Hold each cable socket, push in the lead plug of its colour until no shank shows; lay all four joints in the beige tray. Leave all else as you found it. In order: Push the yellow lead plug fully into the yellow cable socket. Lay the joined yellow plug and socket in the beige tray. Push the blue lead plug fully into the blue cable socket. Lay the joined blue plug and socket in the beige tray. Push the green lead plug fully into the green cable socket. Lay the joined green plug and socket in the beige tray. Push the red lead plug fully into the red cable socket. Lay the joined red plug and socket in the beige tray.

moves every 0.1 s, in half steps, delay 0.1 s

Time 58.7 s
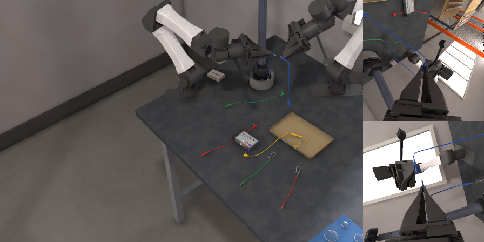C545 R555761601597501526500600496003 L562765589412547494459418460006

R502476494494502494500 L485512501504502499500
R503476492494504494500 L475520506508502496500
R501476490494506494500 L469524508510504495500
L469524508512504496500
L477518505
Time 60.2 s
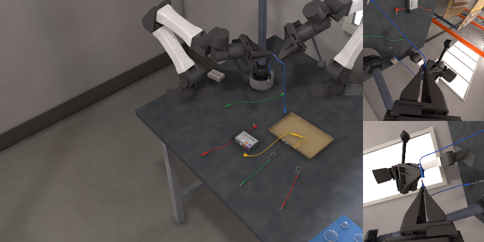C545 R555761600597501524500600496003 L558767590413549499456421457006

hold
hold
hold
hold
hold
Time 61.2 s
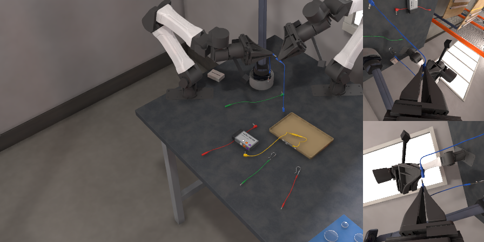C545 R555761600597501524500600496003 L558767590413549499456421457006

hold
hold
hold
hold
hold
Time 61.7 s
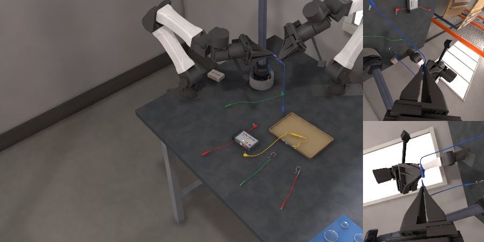C545 R555761600597501524500600496003 L558767590413549499456421457006

R501480496496502494500
R501482496501502496500 L494504498508500503500
R501486496507502498500 L496502499513502507500
L496500499
R501486496507502498500
hold
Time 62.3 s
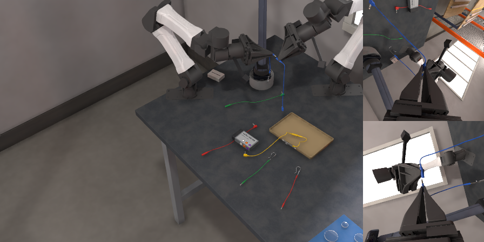C545 R555761600597501524500600498003 L559767590412548500457422454006

hold
hold
hold
L494502498504500501500
hold
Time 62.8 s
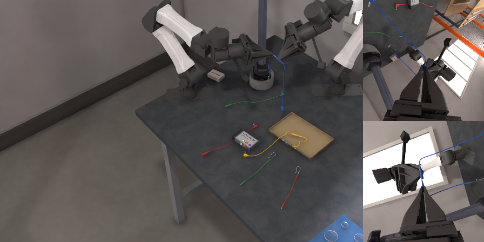C545 R555761600597501524500600500003 L559767591412547502457422454006

hold
hold
hold
hold
L494498500499504504500
L492494499494510504500
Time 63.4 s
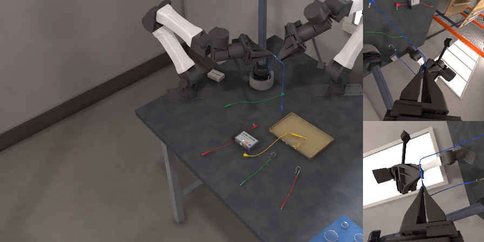C545 R555761600597501524500600500003 L558767591412548502457423453006

L491494501492510506500
hold
L492496499494508504500
hold
hold
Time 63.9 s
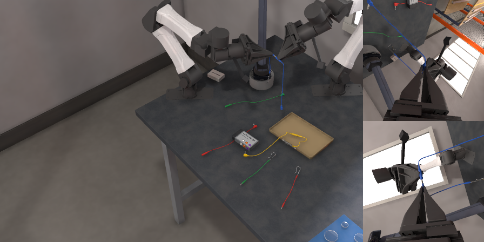C545 R555761600597501524499600500003 L558766591412547503457421456006

hold
hold
R499494478498510499500 L486490514502510507500
R499502461499520502500 L479482529505518510500
R496506446501528503500 L474478544508524513500
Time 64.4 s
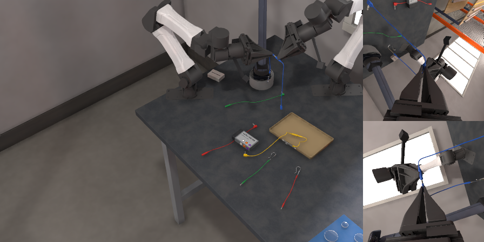C545 R555761599597501523499600500003 L558766591412546504456421457006

R496510433501536504500 L470474555510532514500
R493512417502544505500 L466470566513538517500
R491516406502550505500 L463464580516544521500
R491516399502552505500 L463462587516548521500
R489516399502554505500 L463460591517550523500
R489514400 L465460592
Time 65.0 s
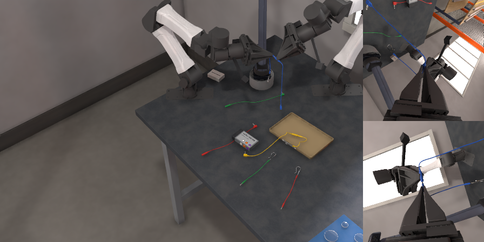C545 R555762597598501519499600501003 L556766592411546506456421457006

hold
hold
hold
hold
hold
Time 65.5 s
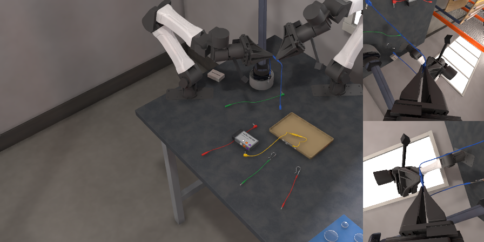C545 R555763597598502519498600501003 L556766592411546506456421457006

hold
hold
R491508435501534503500 L479472560510534514500
R496504463499518502500 L488482534506520508500
R496500486500506500500 L495492507501506504500
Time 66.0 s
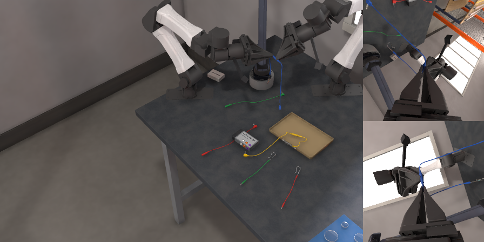C545 R555762597598501519499600501003 L556766592411546506456421457006

R498498506498496499500 L502498488496496499500
R499498508498494499500 L503498484496494499500
hold
R498500499499500502500 L500496494497498501500
R499502491499504502500 L497492503499502502500
L495492507499504502500
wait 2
R499502491499504502522
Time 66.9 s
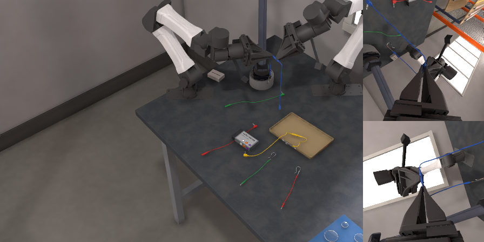C545 R555762598598501520499600500003 L557766591411546505456421457006

hold
hold
R499502491
R482516496509502510500 L508502503505502493500
R453542500524502521500 L527516501512500477500
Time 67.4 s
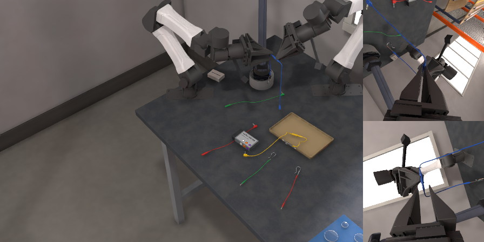C545 R554762597598501520499600500025 L557766591412546505456421457006

R428564500543510534500 L544538495523494459500
R410574498561524545500 L554560481528488444500
R411584505575532552500 L555586471534484434500
R423590515583536559500 L552614467539482425500
R434598519585540566500 L547634464543482420500
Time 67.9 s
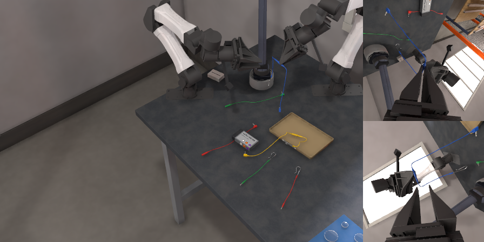C545 R544770596598514511484596525025 L561774587424564508443439445006

R439608517583544572500 L541640462543484420500
R438616514581546577500 L538644454542484424500
R438616514575548582500 L534650446540482429500
R434612513568550584500 L534656434533478444500
R430608511561550585500 L535658419523474459500
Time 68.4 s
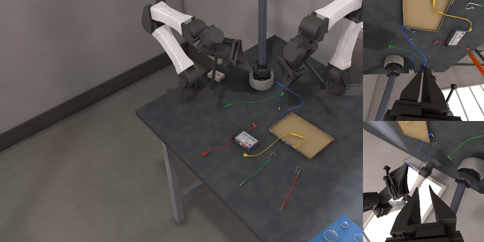C545 R537784599590544505463568563025 L565799580454586522432482429006

R428604513551550588500 L542650413513470475500
R426602510543550589500 L548642419507468487500
R426600510533548592500 L549622435503472492500
R428598511524546593500 L544594454502476494500
R428602511515542596500 L532566469501484496500
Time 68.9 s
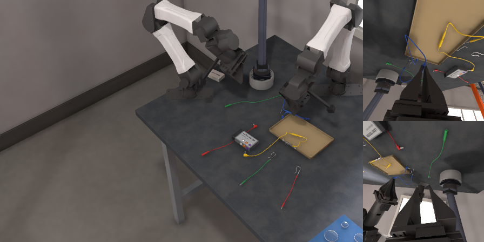C545 R529801602562578506455530584025 L573821569462589524444498417006

R426610510505538599500 L520542480
R435616511495530592500
R453616507487520578500
R466610507484512562500
R469602510490504547500
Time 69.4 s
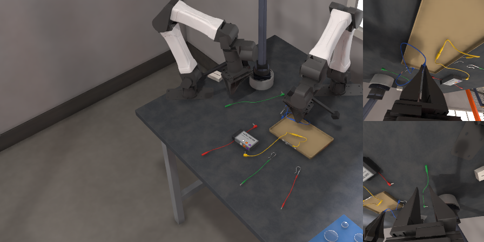C545 R522819606520598504455505589025 L575825567461589522447498415006

R478580509491500531500
hold
hold
R499516497
R499510497497502501500
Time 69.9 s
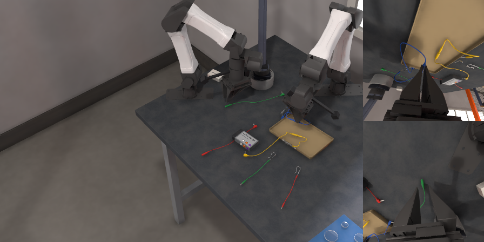C545 R519828608507600502454502589025 L575825567461589522447498415006

hold
hold
hold
hold
hold
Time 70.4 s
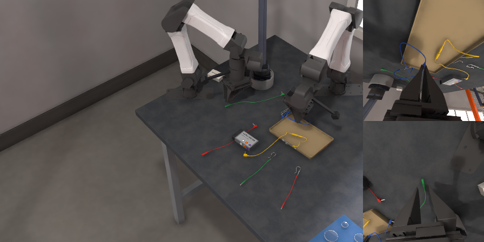C545 R520828607508600502454502589025 L575825567461589522447498415006

hold
hold
hold
hold
hold
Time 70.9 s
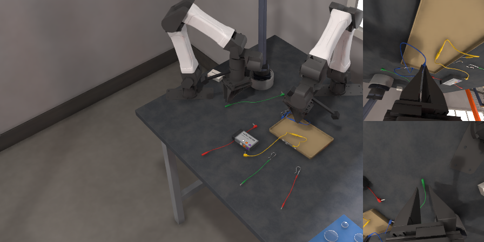C545 R520828607508600502454502589025 L575825567461589522447498415006

hold
hold
hold
hold
hold
